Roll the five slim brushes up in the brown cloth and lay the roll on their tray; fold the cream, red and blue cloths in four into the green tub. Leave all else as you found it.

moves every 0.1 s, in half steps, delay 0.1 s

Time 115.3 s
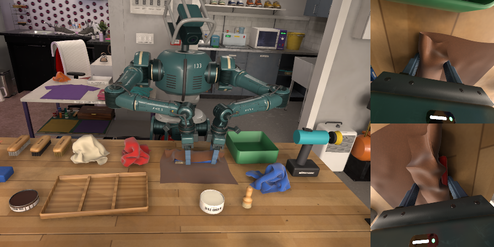C526 R509652480509600501496500600071e431592497 L535652482491600500504500400058e606589517

hold
hold
R500500500
hold
hold
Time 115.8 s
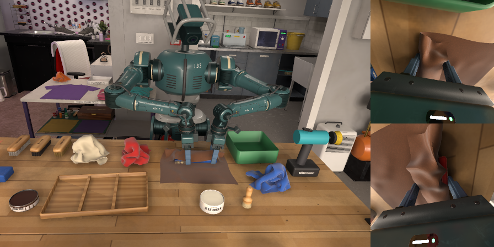C526 R509652481509600501496500600071e431592497 L535652482491600500504501400056e606589517

hold
R500500500500502500497
hold
hold
hold
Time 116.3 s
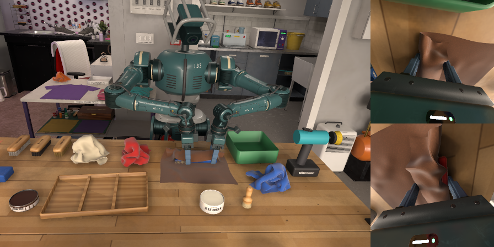C526 R509652481509600501496500600070e431592497 L535652482491600500504501400056e606589517

hold
hold
hold
hold
hold
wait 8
